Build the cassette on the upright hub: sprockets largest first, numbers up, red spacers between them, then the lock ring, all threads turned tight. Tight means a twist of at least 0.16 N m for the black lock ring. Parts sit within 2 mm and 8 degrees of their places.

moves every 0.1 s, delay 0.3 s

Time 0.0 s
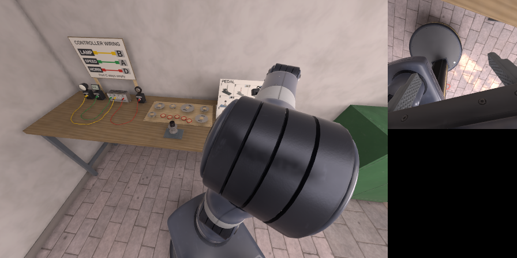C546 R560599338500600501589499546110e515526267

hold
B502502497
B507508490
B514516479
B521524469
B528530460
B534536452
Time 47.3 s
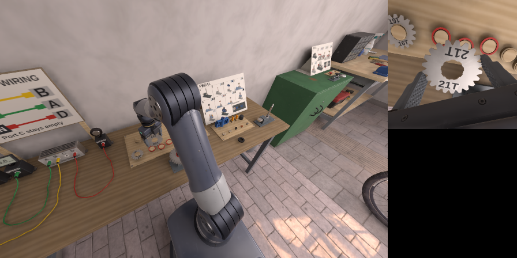C546 R445644366499600501555500584088e489540312

R549494475
R544500477500499499500
R536505481
R523508488
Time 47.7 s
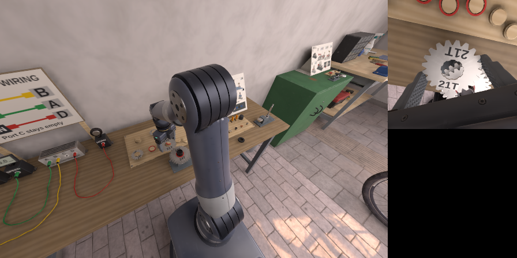C546 R466640355499600501553500585088e503531300

R512508495
R505506498499499500500
hold
R500500500500500500500
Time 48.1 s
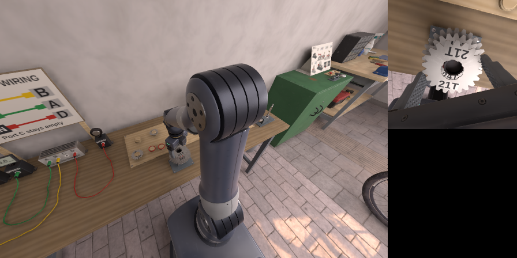C546 R480643348499600501553499585088e510528292

hold
hold
R500502500502500498500
R499504500505500497500
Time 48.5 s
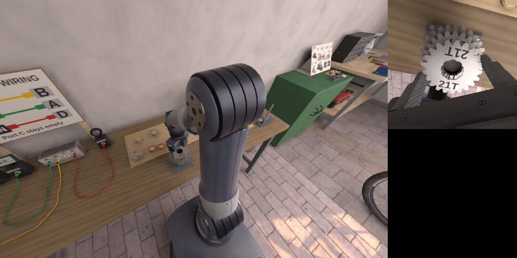C546 R480644348500600501552500585088e510528293

R500504500
R501502500501500499500
R501501501
R501500502
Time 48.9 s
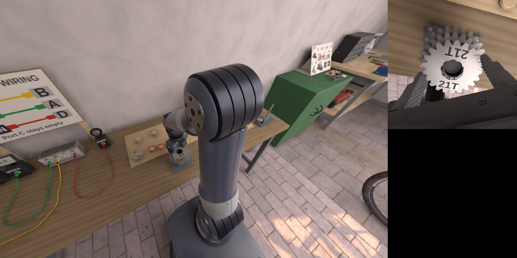C546 R480645348502600505552494585088e510528293

R502500501
R503500499
R502501499499500501500
R501502499498500501500
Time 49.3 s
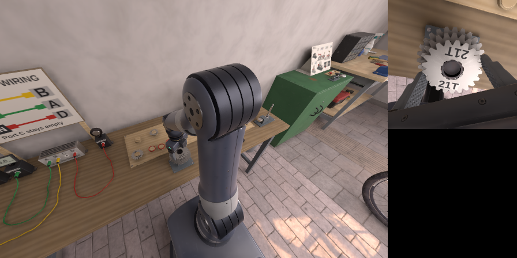C546 R480646349503600505552494585088e509529293

R501505499497500501500
R501508499497500502500
R501508499
R501507499499500500500
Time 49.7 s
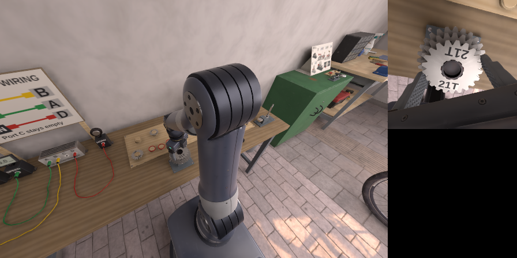C546 R480646348501600503552496585088e509529294

hold
hold
hold
R501500499500500500510
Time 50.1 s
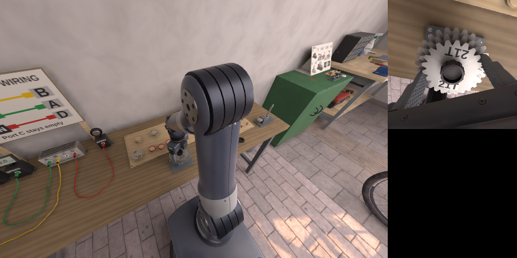C546 R480650348500600501552499585088e508530297

R501500499500500500509
hold
hold
R500496500
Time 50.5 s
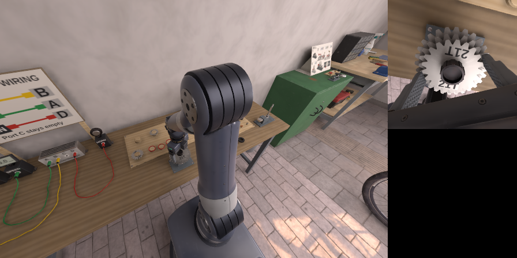C546 R480650348500600501552499585097e508530297

R500491500
R498487504500499500500
R494483511500497500500
R487487521500494500460
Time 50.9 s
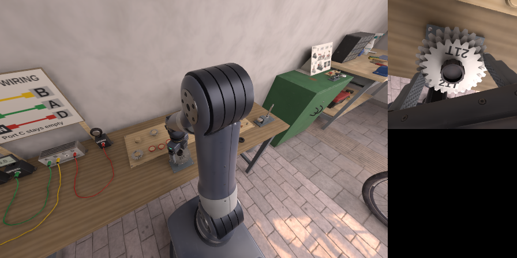C546 R480649348500600501552499585097e508530297

R480496533500492500460
R475507540500491500460
R474515541500490500466
R476520539500490501500
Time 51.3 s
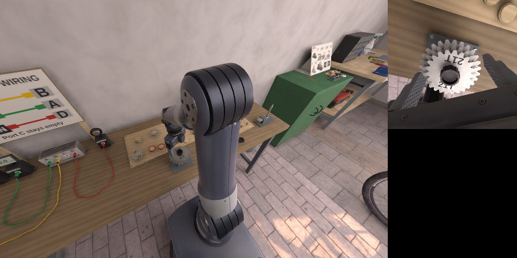C546 R476643355500600501547499588090e508530297

R477524537500491501500
R480527532501492501500
R484528526501492501500
R490524518501493500500
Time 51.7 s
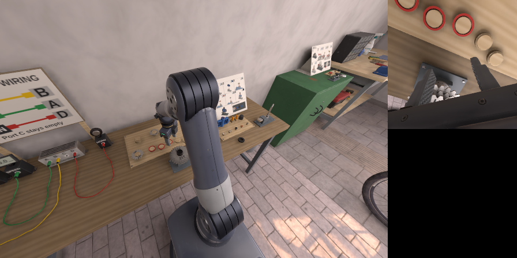C546 R465650372500600500533500594054e499537313

R495519509501496500500
R498512503501498501500
R500504500500499501500
R501500499
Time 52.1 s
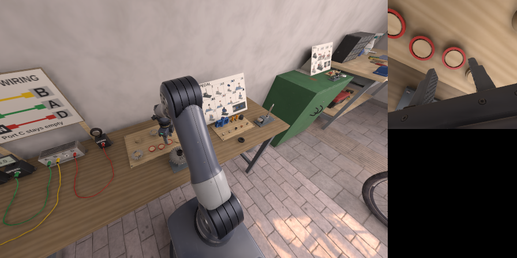C546 R458662382500600501523499597052e491548325

hold
hold
R501506500
R501512501
R501511500
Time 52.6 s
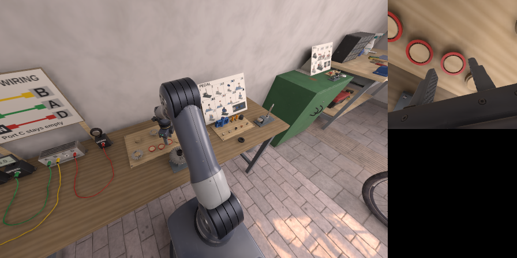C546 R458664383499600501522500598052e490549327

R501507499
R501503499
hold
R501499500500500500486
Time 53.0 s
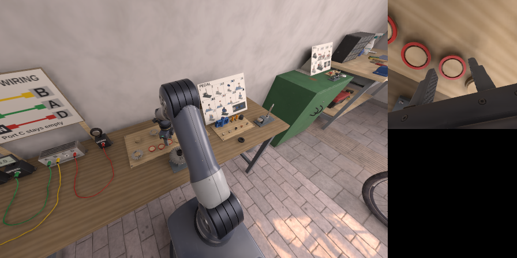C546 R458668383499600501522500598052e489551329

hold
hold
R501499499500500500492
R501498499
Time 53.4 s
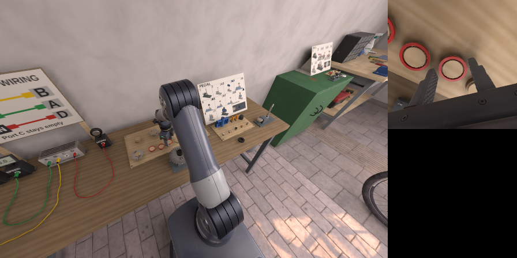C546 R458669383499600501522500598048e489552330

R501494499
R501488499501500500504
R503480495
R507473489
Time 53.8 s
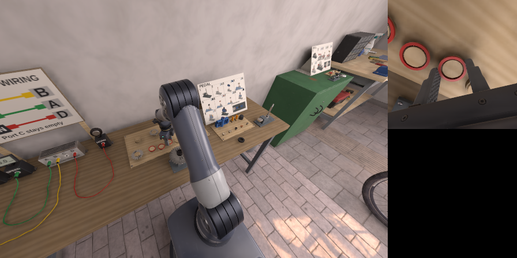C546 R458668383499600500522500598042e489552330

R514466479
R520463470
R523465464499500500500
R524470462
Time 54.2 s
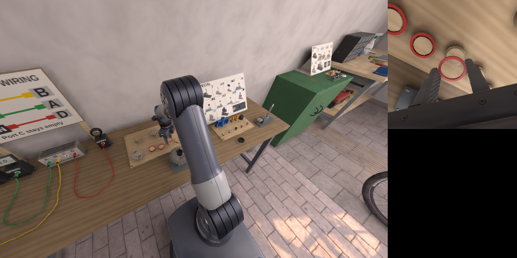C546 R459661381499600502522499598042e492547325

R526474459
R527478458
R524488462
R520497468
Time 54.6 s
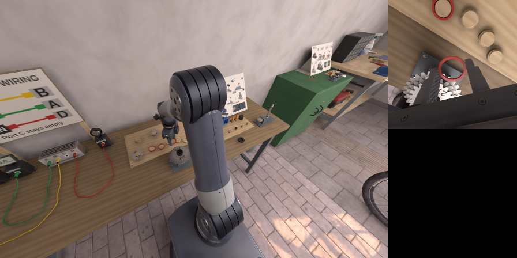C546 R470645365499600501522499598042e501535308

R513505480
R507509491
R502507498
hold
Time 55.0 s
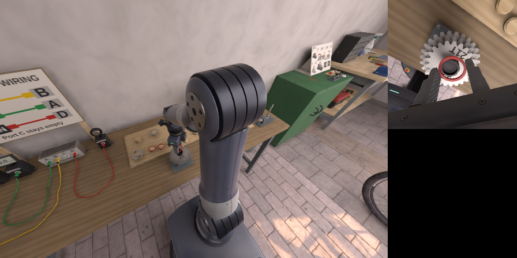C546 R479641349499600501522499598042e510528293

R500500500
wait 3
R500500500
R500501501
hold
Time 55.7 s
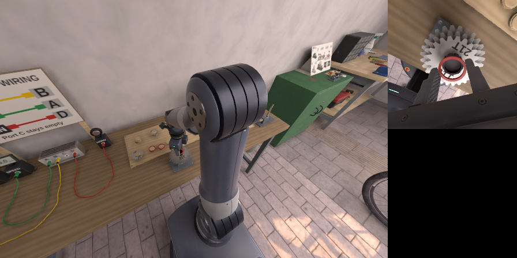C546 R480643348499600501522499598042e511528292

R500500500
hold
hold
R500502500503500500500
R499504499505500499500
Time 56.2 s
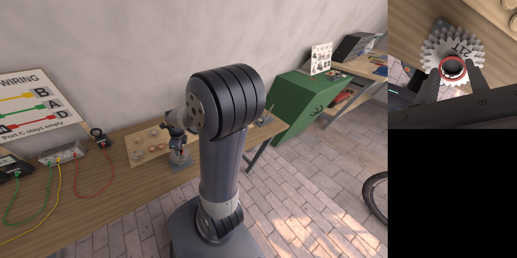C546 R480643348499600501522499598042e510528293

R500504499
R501502500501500500500
R501501501
R501501502
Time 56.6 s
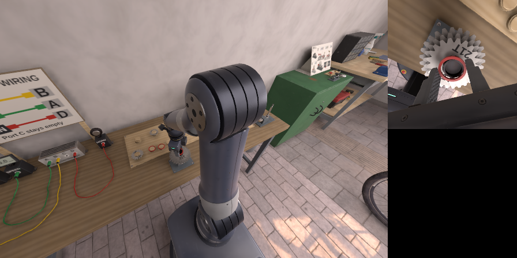C546 R479645348500600505522495597042e510528292

R502501502
R503501501
R502502500499500500500
R500503499498500501500
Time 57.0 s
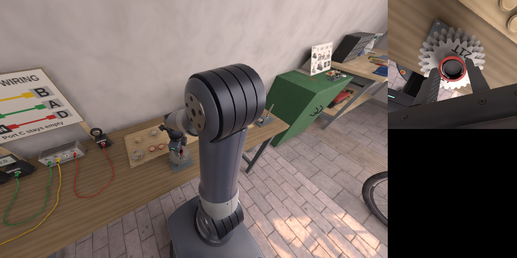C546 R480645349500600505522495597042e510528292

R499505500497500501500
R500507500497500501500
R500507500
R500506499499500500500
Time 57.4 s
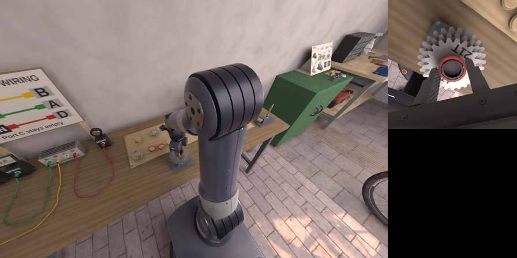C546 R480646348499600503522497597042e510529293

hold
hold
R500501500
hold
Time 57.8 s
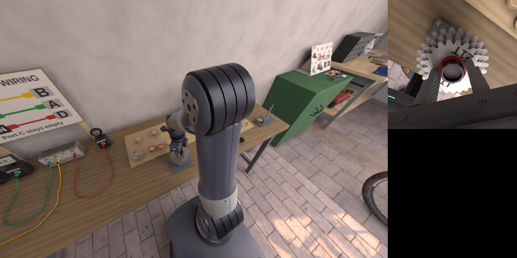C546 R480649348499600501522500598042e508529296

R500500500
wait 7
R500500500500500500510
R500500500500500500509
hold
R501500500
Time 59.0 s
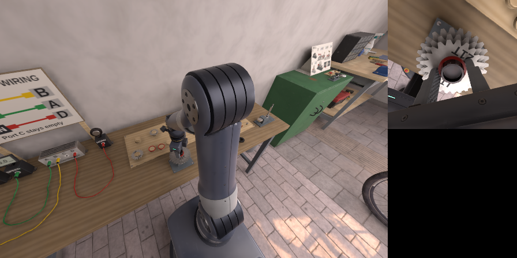C546 R480649348499600500522500598042e508530297

hold
R501497500
R501492499
R501484500
R501475502500499500539
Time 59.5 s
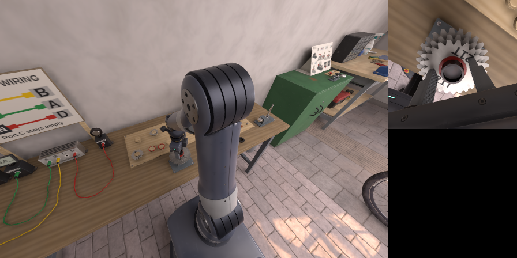C546 R480649348499600500522500598051e508529297

R501466508
R502459516500498500500
R504460526500498500500
R505466536500498500500
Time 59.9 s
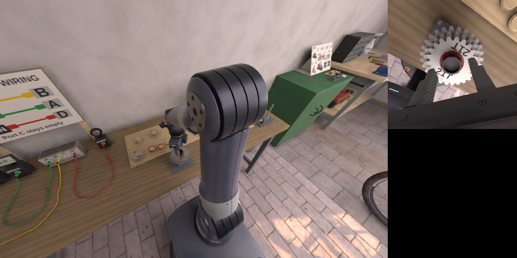C546 R480640349499600501521500598057e511528292

R506476544500498500500
R506485549500498500500
R507494551500498500500
R507500551500498500500
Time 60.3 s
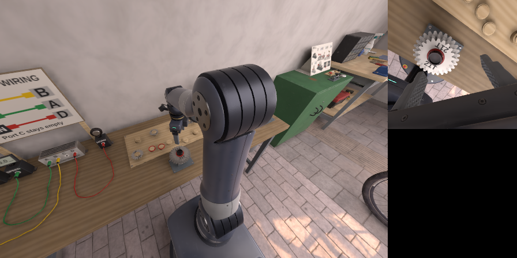C546 R481624362499600501518500598090e513528291

R507506550501498500500
R507510549501498500500
R506514548501498500500
R506517547501498500500
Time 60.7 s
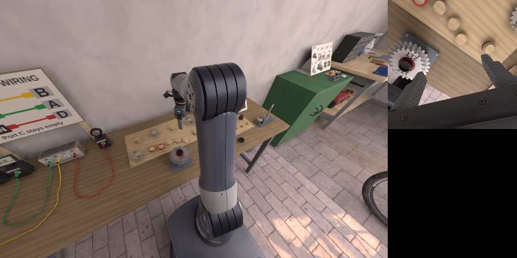C546 R484622384499600500515500599090e510533307

R506521546501498500500
R506524544500498500500
R506527542500498500500
R506531540501498500500
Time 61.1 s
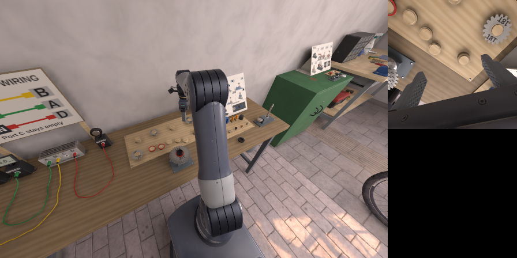C546 R487629405499600500512500599090e507542325

R505535535501498500500
R504538531501498500500
R503538525501498500500
R502537518501498500500
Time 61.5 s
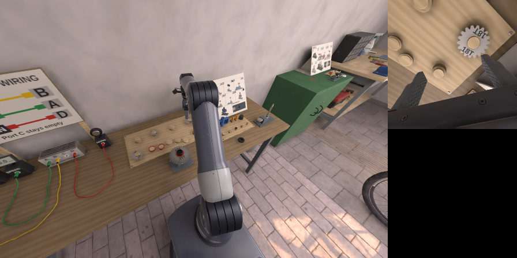C546 R489642423499600500509500600090e506558342

R501530510
R501522504501499500500
R500511501
R500504499
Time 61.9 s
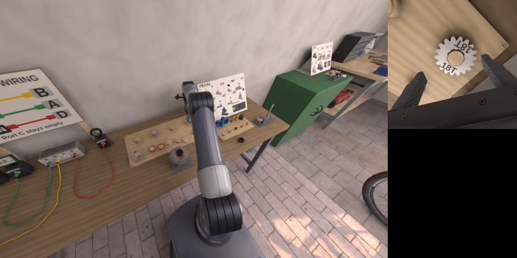C546 R490658433500600500506500600090e506573353

hold
hold
hold
hold
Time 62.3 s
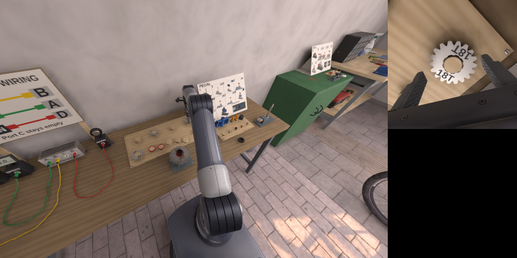C546 R490663434500600501505499600090e505577355

hold
R500498498
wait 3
R500506500500499500500
R500511501
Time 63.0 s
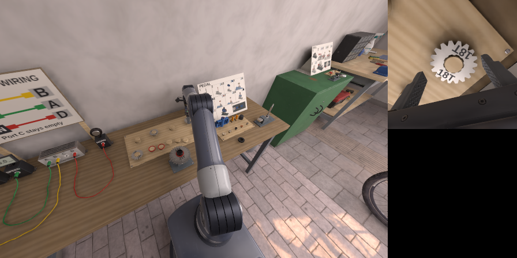C546 R490663434500600501505499600090e505577355

R501511501
R501506500
R501503499
R500500499
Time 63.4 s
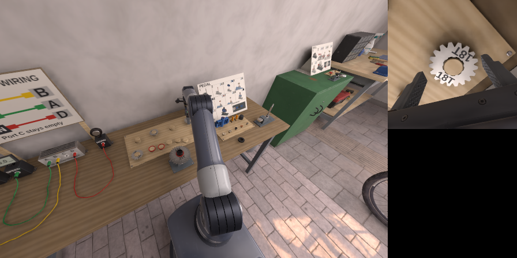C546 R490665434500600501504499600090e505578355

hold
R500499500500499500478
hold
hold
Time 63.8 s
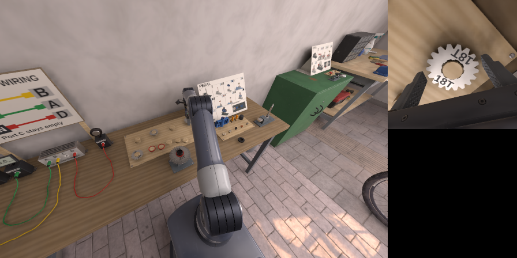C546 R490667434500600501504499600090e505579356

hold
R501498499
R500494499
R500488497
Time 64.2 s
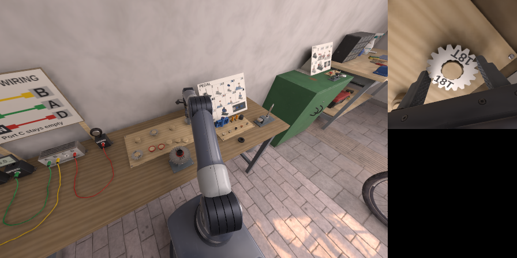C546 R490667435500600501504499600076e505580356

R499482488500501500490
R498479476500502500500
R496477463500502500500
R494477452500503500500
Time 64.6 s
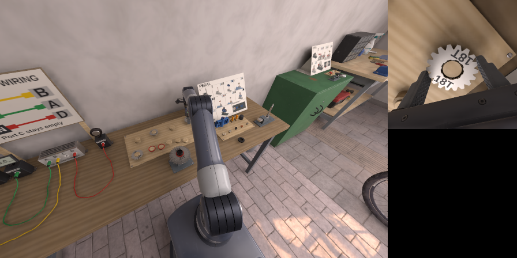C546 R490665434500600501504499600076e505578355

R494478447500503500500
R494480446499503500500
R494482446499503500500
R494483446500503500500
